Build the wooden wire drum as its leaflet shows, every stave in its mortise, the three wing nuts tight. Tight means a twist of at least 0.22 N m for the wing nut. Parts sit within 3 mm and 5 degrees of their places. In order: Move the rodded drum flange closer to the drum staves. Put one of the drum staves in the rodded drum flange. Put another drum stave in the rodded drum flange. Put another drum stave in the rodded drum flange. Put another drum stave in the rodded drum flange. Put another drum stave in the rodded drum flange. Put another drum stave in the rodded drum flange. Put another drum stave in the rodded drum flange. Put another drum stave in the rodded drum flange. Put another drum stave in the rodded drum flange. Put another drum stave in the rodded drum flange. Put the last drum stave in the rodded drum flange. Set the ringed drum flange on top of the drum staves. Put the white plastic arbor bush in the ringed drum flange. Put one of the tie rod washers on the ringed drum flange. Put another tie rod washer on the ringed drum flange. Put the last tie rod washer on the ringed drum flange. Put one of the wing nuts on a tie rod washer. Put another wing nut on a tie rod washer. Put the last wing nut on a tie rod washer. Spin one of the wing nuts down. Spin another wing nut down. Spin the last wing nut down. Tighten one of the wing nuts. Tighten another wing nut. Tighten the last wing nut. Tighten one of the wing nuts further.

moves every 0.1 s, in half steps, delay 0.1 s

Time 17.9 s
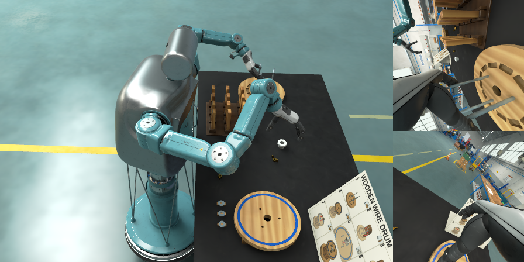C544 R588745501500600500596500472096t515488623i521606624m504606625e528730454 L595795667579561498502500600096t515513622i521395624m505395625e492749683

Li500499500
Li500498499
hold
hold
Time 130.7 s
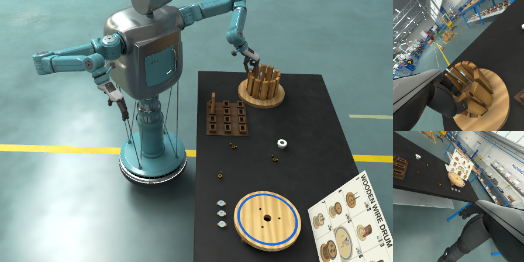C544 R422765553500600500569500428096t515488623i521606624m504606625e340736596 L581791668500600500400500505003t515467624i516442625m507455563e562727742

L500508500
L500508500
L500508500
L498512499
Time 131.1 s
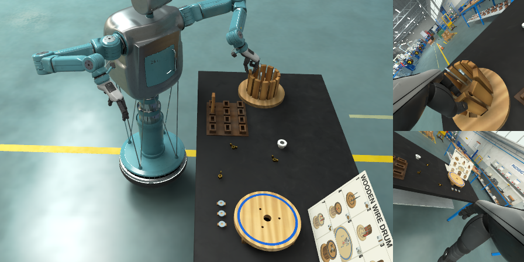C544 R422765553500600500569500428096t515488623i521606624m504606625e340736596 L581793669500600500400500505003t515467624i516442625m507455563e563728741

L498514499
L500510500
Lt502486496i502512496
hold
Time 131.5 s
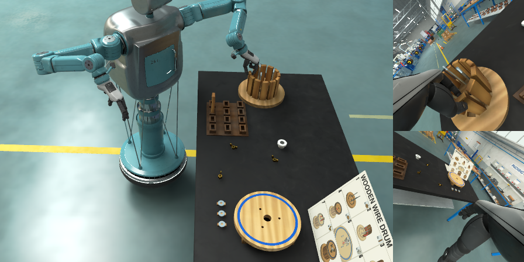C544 R422765553500600500569500428096t515488623i521606624m504606625e340736596 L581795668500600500400500505003t515467624i516442625m507455563e563729741

hold
Lt501493498i501507498
Lt500501500i500501500
Li500500499
Lt500502500i500499500
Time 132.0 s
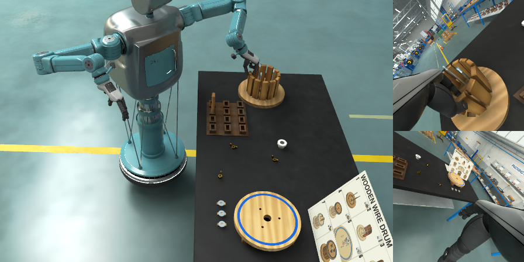C544 R422765553500600500569500428096t515488623i521606624m504606625e340736596 L581795669500600500400500505004t515468624i516441626m507455563e563729741

Lt500502500i500498500
Lt500503500i500497500
Lt500507500i499492500m500501504
Lt500505500
Lm500501508
